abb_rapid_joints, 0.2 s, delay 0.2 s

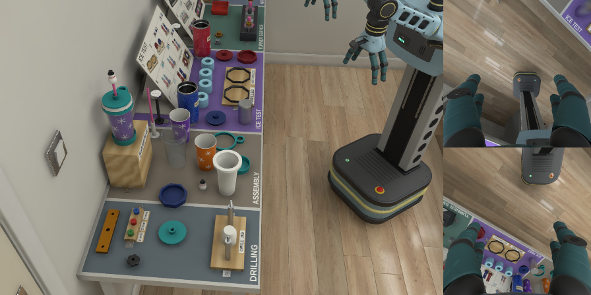R joints 157 57 -125 104 -52 105 132, 381 -279 328, 0 0 -100, 0 100 0, 112, tips 19 -66 131, 19 66 131, -19 66 131, -19 -66 131. L joints 124 2 -111 20 -60 115 -71, 565 153 369, 0 0 -100, 0 -100 0, 112, tips 19 66 131, 19 -66 131, -19 -66 131, -19 66 131. Torso joints 614. Base. Camera 1557 926 1192, -36 -60 -71, -86 51 0
T_ROB_R: MoveAbsJ [156.9,56.8,-125.3,104.4,-52.4,105.2,131.7], vmax, fine, tool0;
T_ROB_R: g_MoveTo 111.7;
T_ROB_R: Set_thumb [18.6,-65.8,131.2];
T_ROB_R: Set_index [18.6,65.7,131.2];
T_ROB_R: Set_middle [-18.6,65.7,131.2];
T_ROB_R: Set_ring [-18.6,-65.7,131.2];
T_ROB_L: MoveAbsJ [123.8,1.8,-111.0,20.1,-59.9,115.1,-71.2], vmax, fine, tool0;
T_ROB_L: g_MoveTo 111.7;
T_ROB_L: Set_thumb [18.6,66.1,131.0];
T_ROB_L: Set_index [18.6,-66.1,131.0];
T_ROB_L: Set_middle [-18.6,-66.1,131.0];
T_ROB_L: Set_ring [-18.6,66.1,131.0];
Set_torso [613.9];
Set_base [0.0,0.0,0.0];

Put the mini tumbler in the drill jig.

T_ROB_R: MoveAbsJ [156.7,56.5,-125.3,104.1,-52.5,105.1,131.5], vmax, fine, tool0;
T_ROB_L: MoveAbsJ [123.4,1.1,-111.1,18.7,-60.0,115.4,-72.0], vmax, fine, tool0;
Set_base [51.6,7.6,1.9];
